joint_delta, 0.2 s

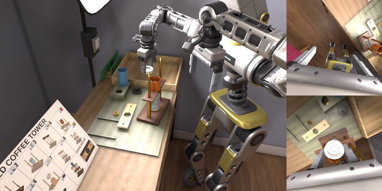R joints 104 73 -95 127 -81 95 108, 335 -279 1063, 0 -1 -100, -80 -60 1, 56. L joints 138 41 -98 112 133 -99 72, 312 138 1247, 0 0 -100, 0 -100 0, 110. Torso joints 469. Base. Camera 727 667 1664, -29 -74 -60, -93 37 -1

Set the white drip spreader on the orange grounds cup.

R496462513543513493516495 B500500500
